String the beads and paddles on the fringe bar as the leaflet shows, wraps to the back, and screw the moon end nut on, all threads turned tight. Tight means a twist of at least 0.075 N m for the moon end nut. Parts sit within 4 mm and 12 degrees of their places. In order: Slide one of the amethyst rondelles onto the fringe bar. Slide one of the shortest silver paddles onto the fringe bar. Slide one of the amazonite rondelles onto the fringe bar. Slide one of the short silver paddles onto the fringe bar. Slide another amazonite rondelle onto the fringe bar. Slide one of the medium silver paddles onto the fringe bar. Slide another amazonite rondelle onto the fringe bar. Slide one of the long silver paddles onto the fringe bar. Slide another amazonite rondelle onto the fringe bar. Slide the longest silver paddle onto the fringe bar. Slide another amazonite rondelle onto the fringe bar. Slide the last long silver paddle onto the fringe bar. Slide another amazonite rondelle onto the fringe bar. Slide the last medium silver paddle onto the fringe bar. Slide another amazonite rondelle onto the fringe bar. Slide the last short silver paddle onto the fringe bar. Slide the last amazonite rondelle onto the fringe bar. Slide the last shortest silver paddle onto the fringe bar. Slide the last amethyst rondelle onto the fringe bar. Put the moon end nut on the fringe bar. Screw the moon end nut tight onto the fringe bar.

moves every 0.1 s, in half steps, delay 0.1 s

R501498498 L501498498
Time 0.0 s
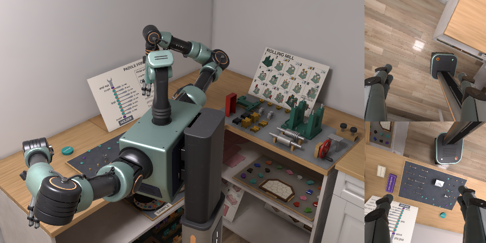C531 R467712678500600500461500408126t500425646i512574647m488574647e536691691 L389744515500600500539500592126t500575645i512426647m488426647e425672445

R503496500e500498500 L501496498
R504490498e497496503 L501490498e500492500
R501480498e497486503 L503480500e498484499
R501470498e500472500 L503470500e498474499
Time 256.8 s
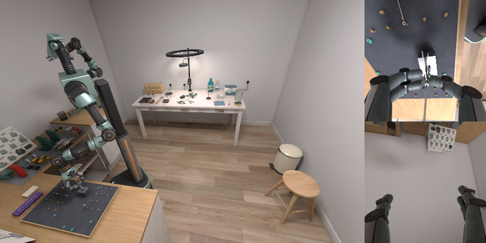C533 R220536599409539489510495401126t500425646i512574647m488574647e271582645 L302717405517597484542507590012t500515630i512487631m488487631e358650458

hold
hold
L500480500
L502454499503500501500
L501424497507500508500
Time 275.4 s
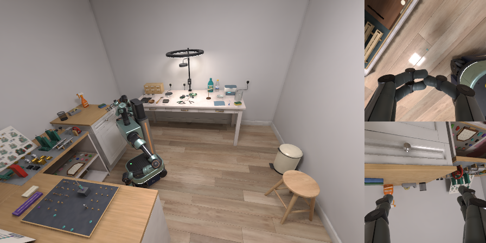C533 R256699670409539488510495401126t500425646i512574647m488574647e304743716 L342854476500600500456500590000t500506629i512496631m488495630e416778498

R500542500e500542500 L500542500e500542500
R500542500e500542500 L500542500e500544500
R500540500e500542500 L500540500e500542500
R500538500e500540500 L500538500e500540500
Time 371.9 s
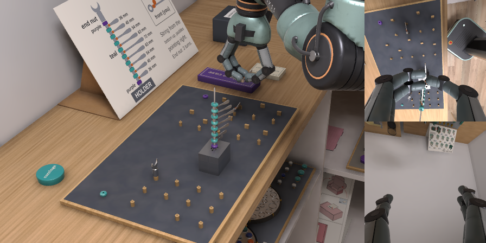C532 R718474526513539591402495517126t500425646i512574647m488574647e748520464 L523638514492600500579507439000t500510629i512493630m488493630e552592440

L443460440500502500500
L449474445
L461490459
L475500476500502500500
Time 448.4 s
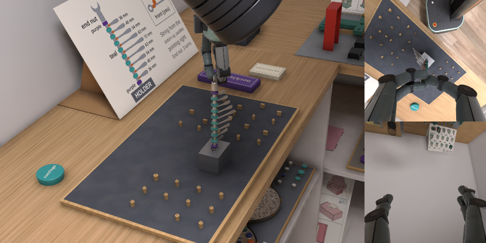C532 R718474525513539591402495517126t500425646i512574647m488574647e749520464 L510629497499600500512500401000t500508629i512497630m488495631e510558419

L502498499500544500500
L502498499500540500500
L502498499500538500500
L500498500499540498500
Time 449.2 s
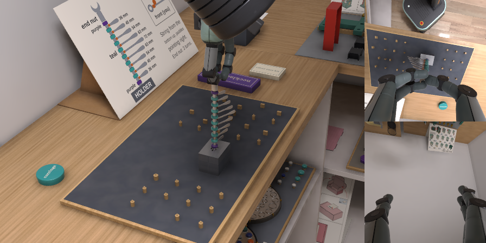C532 R718474525513539591402495517126t500425646i512574647m488574647e749520464 L510629497500600500464500407000t500508630i512497630m488496631e509557418

L501500502500486500500
L501500502500472500500
L501498502500464500500
L500498503500466500500
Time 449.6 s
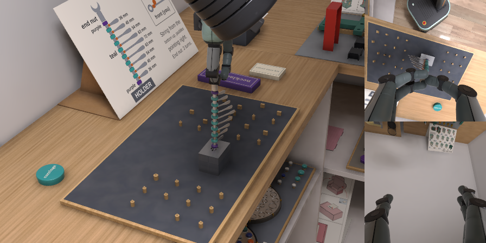C532 R718474525513539591402495517126t500425646i512574647m488574647e749520464 L510629497500600500477500403000t500508629i512497630m488495631e509557419

L500500503500478500500t500500499i500497500m500499499
Lt500504500i500492501m500494500
Lt500507501i500489501m500490500
Lt500508501i500490501m500490500
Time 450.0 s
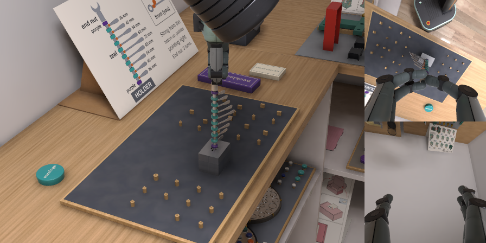C532 R718474525513539591402495517126t500425646i512574647m488574647e749520464 L510629497500600500491500400000t500510629i512493630m488493630e510558419

Lm500493500
L500498500m500497500
Lm500499500
L500498500
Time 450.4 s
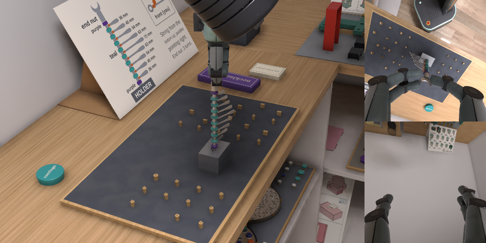C532 R718474525513539591402495517126t500425646i512574647m488574647e749520464 L510629497500600500490500400015t500516630i512485631m488485631e509558419

L500488500
L500478500t500499500
L500474500
L501480502500496500500
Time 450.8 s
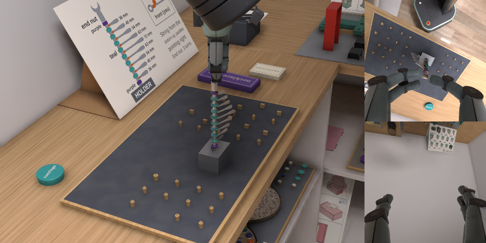C532 R718474525513539591402495517126t500425646i512574647m488574647e749520464 L510626497500600500490500400015t500516630i512485631m488485630e507554419

L504488502500478500500
L507496503500456500500
L509498506502426499500
L513500508503404500500
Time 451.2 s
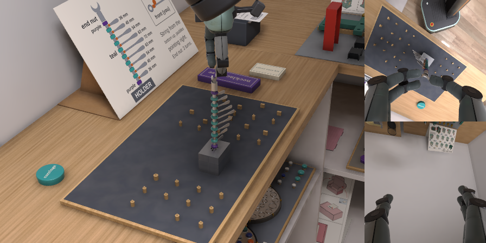C532 R718474525513539591402495517126t500425646i512574647m488574647e749520464 L511624497500600501513501401014t500516630i512485631m488485630e505551419

L518502512504394502500
L522502514502390503500
L525502514502390503500
L525502514503392505500
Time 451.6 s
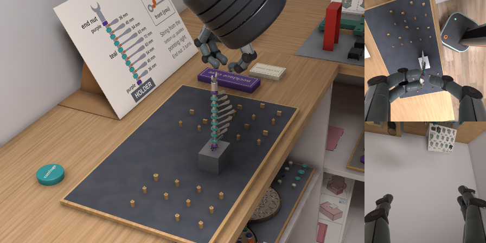C532 R718474525513539591402495517126t500425646i512574647m488574647e749520464 L514624499498600502571503430014t500516630i512485631m488485630e511560420

L525504514502392506500
L524502517499392506500
L524502517499390506500
L523502515499390506500
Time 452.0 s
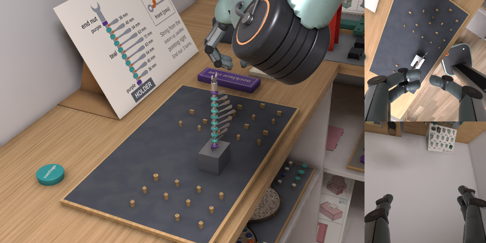C532 R718474525513539591402495517126t500425646i512574647m488574647e749520464 L519625502494600500600506500014t500516630i512485631m488485630e526576424

L519502513498390504500
L515502511497394502500
L510502507497412502500
L506502505498438501500
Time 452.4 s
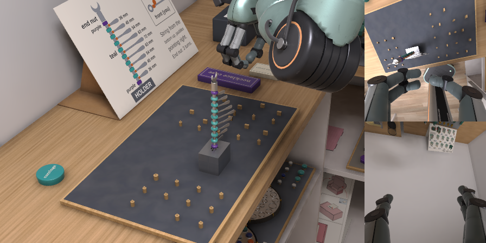C532 R719474526513539591402495517126t500425646i512574647m488574647e749520464 L524625505494600493564509577014t500516630i512485631m488485630e539587433

L501500502500468500500
L500500500500488500500
hold
hold
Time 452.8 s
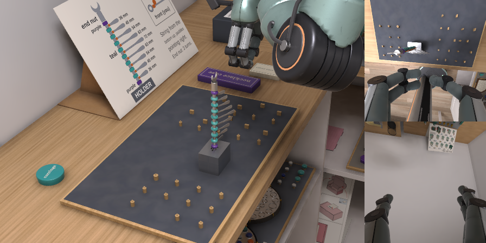C532 R718474526513539591402495517126t500425646i512574647m488574647e749520464 L524626506496599491546510588014t500516630i512485631m488485630e541588436

hold
Lt500492504i500504503m500503505
Lt500475509i500503515m500500516
Lt500459506i500505522m500504522
Lt500452495i500503519m500501519
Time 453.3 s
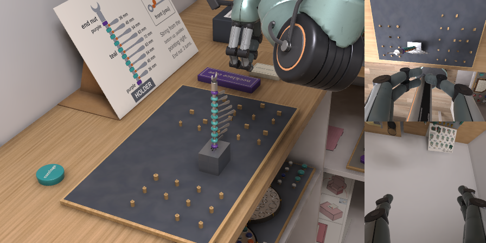C532 R718474526513539591402495517126t500425646i512574647m488574647e749520464 L524626506495599491546510588005t500508635i512486636m488485637e541588436

Lt500464489i500505509m500507508
Lt500477488m500508501
Lt500481486i500515498m500509499
Lt500484489i500513499
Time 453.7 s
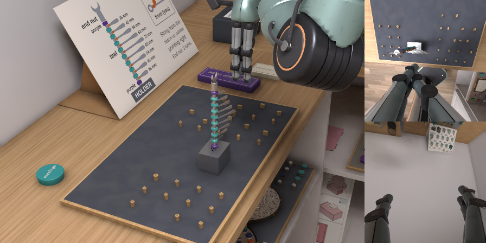C532 R718474525513539591402495517126t500425646i512574647m488574647e749520464 L524626506495599491546510588000t500478643i512478657m488477657e541588436

L499502498t500484487i500513499m500509500
L496520498t500485488i500512499m500509500
L495544496t500484486i500508499m500509500
L494570495i500509499m500508499
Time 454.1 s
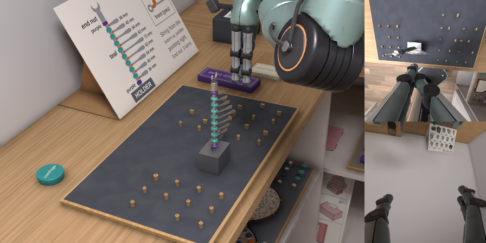C532 R718474526513539591402495517126t500425646i512574647m488574647e749520464 L524627506495599491546510588000t500479644i512476658m488475658e541588435

L493588493t500481484m500508499
L493598493t500481484m500509499
L493594493t500481483
L490578497i500508499m500508499
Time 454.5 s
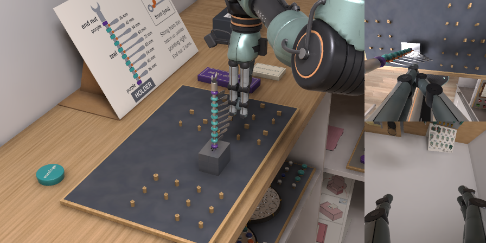C532 R718474525513539591402495517126t500425646i512574647m488574647e749520464 L522647504496599491546510588000t500480644i512477658m488477658e547589434

L488556501t500481482
L486534505i500507499m500507499
L485516506
L487506506
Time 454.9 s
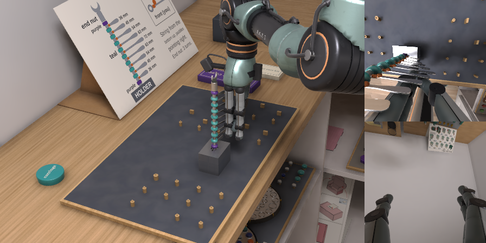C532 R718474525513539591402495517126t500425646i512574647m488574647e749520464 L520658504496599491546510588000t500482643i512478658m488478658e549590436

L491500504t500480482m500505500
Lt500480481i500505500
Lt500483484
L509500496t500483483
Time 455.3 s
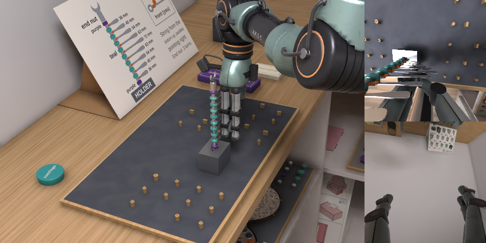C532 R718474526513539591402495517126t500425646i512574647m488574647e749520464 L519658505495599491546510588000t500481642i512478658m488478658e548590437

L516500491i500505499
L516500491t500484484i500504500m500505500
Lt500484483i500502500
L502500499i500506499m500504500
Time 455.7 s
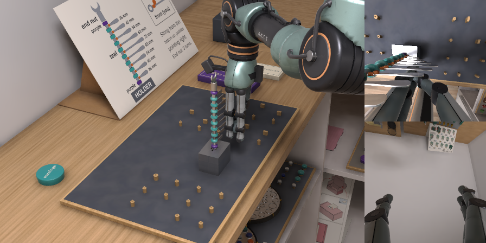C532 R718474525513539591402495517126t500425646i512574647m488574647e749520464 L521658504495599491546510588000t500481641i512478658m488477658e550590435

L500500500i500505500m500503500
Lt500486486i500503500m500503500
Lt500484485i500501500m500505500
Li500505500m500504500
